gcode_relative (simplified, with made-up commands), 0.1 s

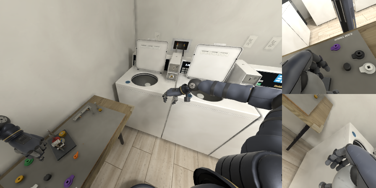R 519 -398 1014, 11 -7 -99, 73 68 3, 39, tips 15 19 125, 21 74 126, 4 74 125, -12 74 122, -28 76 110. L 449 402 969, -19 11 -98, 48 88 0, 29, tips 15 -16 124, 15 -77 125, 6 -43 74, -10 -40 66, -21 -39 60. Base. Camera 130 -30 1509, 71 -27 -65, -35 -94 0

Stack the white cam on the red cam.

T1 G91 G1 X0.0 Y0.0 Z0.0 A0.0 B0.0 C0.0 S39.5
T2 G91 G1 X-12.9 Y4.9 Z-5.8 A0.1 B0.4 C-6.6 S29.0
